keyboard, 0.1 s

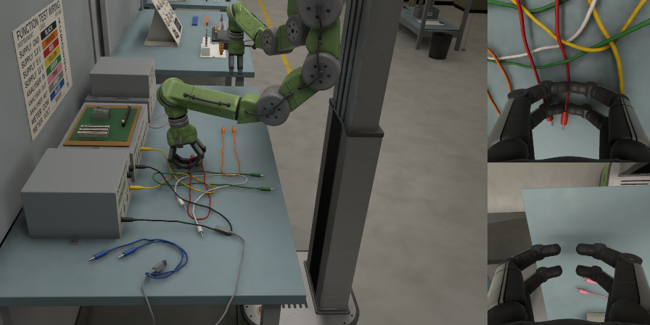R -3 688 1993, 0 100 0, 6 0 -100, 20, tips 18 -18 131, 18 18 130, -18 18 130, -18 -18 130. L -136 782 1354, 20 98 0, -98 20 -2, 0, tips 19 7 130, 18 -7 130, -18 -13 130, -18 5 130. Base. Camera 781, 2 49 87, 100 -5 0

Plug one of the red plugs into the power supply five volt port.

L> r1 thumb 0 -1 0 index 0 1 -1 middle 0 1 -1 ring 0 -2 -1
